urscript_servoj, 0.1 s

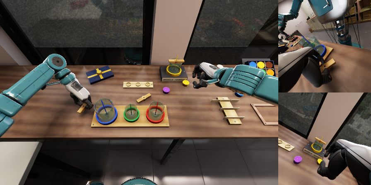R joints 59 63 -67 121 28 -57 78, 526 -241 988, 25 21 -95, 97 -11 23, 9, tips 18 30 107, 18 63 108, 6 44 74. L joints 55 35 -48 65 91 -99 -89, 457 259 879, -14 6 -99, 38 93 1, 8, tips 18 -30 106, 18 -63 108, 6 -44 65. Torso joints 343. Base. Head 0 51. Camera 132 0 1393, 63 0 -78, 0 -100 0
servoj([1.0384, 1.0949, -1.1722, 2.1048, 0.4863, -1.0004, 1.3577]) # right
rq_move(232) # right
set_thumb([0.018, 0.030, 0.107]) # right
set_index([0.018, 0.063, 0.108]) # right
set_middle([0.006, 0.044, 0.074]) # right
servoj([0.9658, 0.6175, -0.8310, 1.1299, 1.5856, -1.7345, -1.5571]) # left
rq_move(234) # left
set_thumb([0.018, -0.030, 0.106]) # left
set_index([0.018, -0.063, 0.108]) # left
set_middle([0.006, -0.044, 0.065]) # left
set_torso([0.343])
set_base([0.000, 0.000, 0.0000])
set_head([-0.0004, 0.8915])

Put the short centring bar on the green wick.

servoj([1.0373, 1.0942, -1.1728, 2.1036, 0.4848, -0.9997, 1.3581]) # right
set_index([0.018, 0.064, 0.108]) # right
servoj([0.9994, 0.6474, -0.8390, 1.1862, 1.6283, -1.7598, -1.5021]) # left
rq_move(255) # left
set_thumb([0.018, -0.034, 0.105]) # left
set_index([0.019, -0.057, 0.105]) # left
set_middle([0.006, -0.044, 0.064]) # left
